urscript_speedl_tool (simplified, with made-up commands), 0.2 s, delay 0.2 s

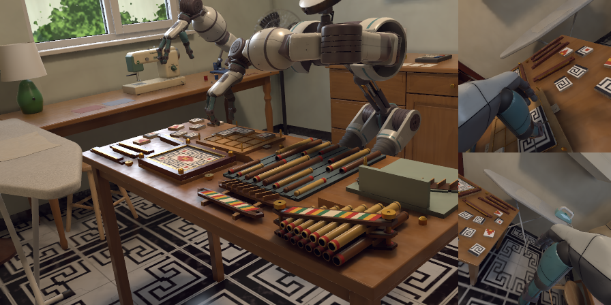R -258 202 2101, 0 100 0, -83 0 -56, 119, tips 21 -14 152, 30 130 154, 6 130 155. L -64 390 1624, 1 100 1, 77 -1 64, 56, tips 21 -20 153, 30 -96 154, 6 -96 154. Base. Camera 1265, -3 31 95, 99 10 0

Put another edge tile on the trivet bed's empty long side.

right: speedl(in_tool([0.000, 0.000, 0.000, 0.00, 0.00, 0.00]), a=5)
right: rq_move(0)
right: set_thumb([0.000, 0.000, 0.000])
right: set_index([0.000, 0.000, 0.000])
right: set_middle([0.000, 0.000, 0.000])
left: speedl(in_tool([0.192, -0.127, 0.031, 0.00, 0.00, 0.00]), a=5)
left: rq_move(134)
left: set_thumb([0.000, 0.000, 0.000])
left: set_index([0.000, 0.000, 0.000])
left: set_middle([0.000, 0.000, 0.000])
set_base([0.000, 0.000, 0.00])
